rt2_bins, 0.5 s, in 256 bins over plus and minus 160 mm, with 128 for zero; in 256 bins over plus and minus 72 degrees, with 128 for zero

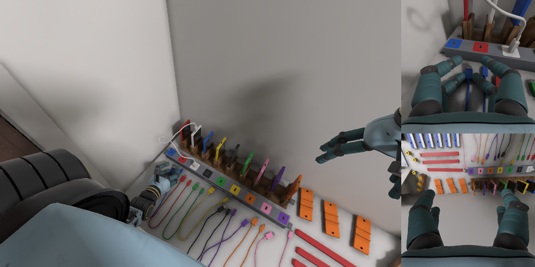R 453 -110 427, 0 0 -100, 0 100 0, 112, tips 19 -66 131, 19 66 131, -19 66 131, -19 -66 131. L 370 381 28, 90 23 -37, 24 -97 0, 30, tips 19 28 131, 19 -18 131, -19 -13 131, -19 15 131. Base. Camera 115 43 771, 52 36 -78, 57 -82 0

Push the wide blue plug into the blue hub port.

0 128 128 128 128 128 128 0 128 128 128 128 128 128 128 128 128 128 128 128 102 130 142 143 163 109 186 128 128 128 128 128 128 128 128 128 128 128 128 128 128 128
